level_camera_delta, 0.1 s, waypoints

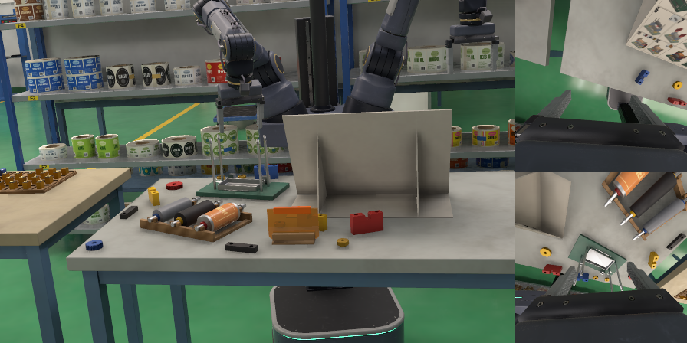R -72 333 1742, -7 96 28, -97 0 -25, 96. L 584 240 1846, 0 100 0, -100 0 -3, 110. Base. Camera 565, -2 26 97, 100 8 0

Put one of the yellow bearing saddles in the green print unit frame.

R501500500499500501500 B553489529
